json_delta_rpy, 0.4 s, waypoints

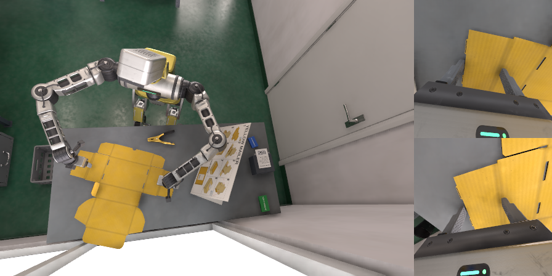R 502 -269 14, 0 4 -100, 3 100 4, 81. L 514 196 14, 0 -4 -100, -2 -100 4, 80. Base. Camera 630 198 1268, -32 12 -94, -18 96 19

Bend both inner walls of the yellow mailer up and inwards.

{"right": {"position": {"x": 0.4, "y": 8.4, "z": 15.0}, "rotation": {"roll": -3.4, "pitch": -0.2, "yaw": 0.1}}, "left": {"position": {"x": 0.2, "y": -9.6, "z": 15.1}, "rotation": {"roll": 2.9, "pitch": 0.1, "yaw": -0.2}}, "base": {"forward": -0.1, "left": 0.0, "turn_left": 0.0}}
